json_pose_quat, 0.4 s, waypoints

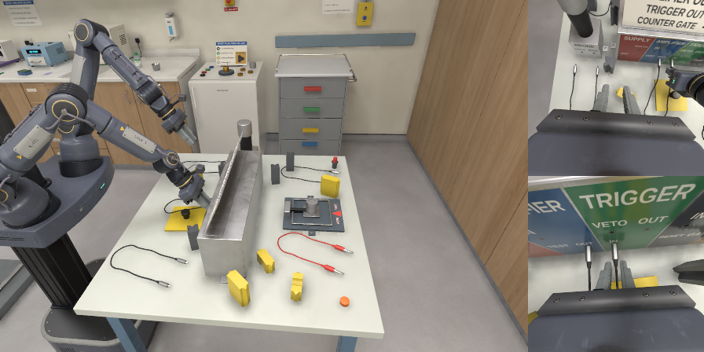R 630 -21 868, 55 -1 -84, -1 -100 0, 15. L 528 190 1026, 54 -1 -84, -1 -100 0, 25. Base. Camera 930 -842 1574, -10 82 -57, 100 9 -4
{"right": {"position": [0.630, -0.021, 0.868], "rotation": [0.003, 0.959, -0.005, 0.284], "gripper": 0.015}, "left": {"position": [0.528, 0.190, 1.026], "rotation": [0.001, 0.959, -0.006, 0.284], "gripper": 0.025}, "base": [0.000, 0.000, 0.000]}

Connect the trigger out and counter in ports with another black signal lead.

{"right": {"position": [0.628, -0.021, 0.872], "gripper": 0.025}, "left": {"rotation": [0.001, 0.959, -0.007, 0.284]}}
